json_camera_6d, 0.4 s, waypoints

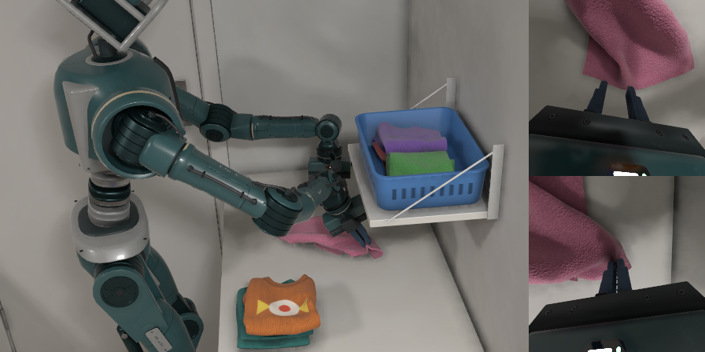R 254 164 1857, 53 69 49, 84 -49 -23, 4. L 178 67 1989, 5 93 37, -99 0 12, 34. Base. Camera 1845, -8 -88 -48
{"right": {"position": [0.254, 0.164, 1.857], "rotation": [-0.087, -0.534, 0.841, 0.841, -0.492, -0.226], "gripper": 0.004}, "left": {"position": [0.178, 0.067, 1.989], "rotation": [-0.110, 0.370, -0.922, -0.993, 0.004, 0.120], "gripper": 0.034}, "base": [0.000, 0.000, 0.000]}

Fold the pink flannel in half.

{"right": {"position": [0.254, 0.164, 1.857], "rotation": [-0.089, -0.533, 0.841, 0.840, -0.494, -0.224], "gripper": 0.000}, "left": {"position": [0.211, 0.084, 1.983], "rotation": [-0.145, 0.379, -0.914, -0.988, -0.011, 0.152], "gripper": 0.034}, "base": [0.000, 0.000, 0.000]}
